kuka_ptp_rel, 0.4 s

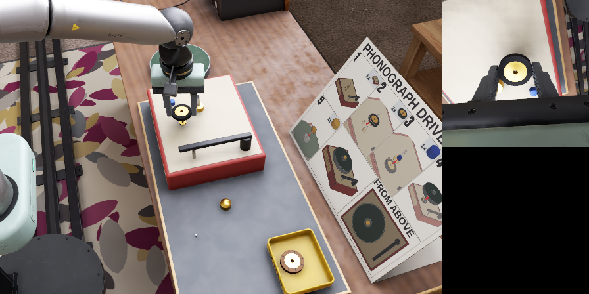R joints 28 23 39 99 -16 63 -59, 535 23 920, 0 0 -100, -97 26 0, 46. Torso joints 386. Base. Camera 433 -662 1628, 17 61 -78, 96 -28 0

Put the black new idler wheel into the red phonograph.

PTP_REL {A1 -0.18, A2 0.41, A3 -0.21, A4 0.36, A5 -0.28, A6 -0.68, A7 0.21}
GRIP(36.4)
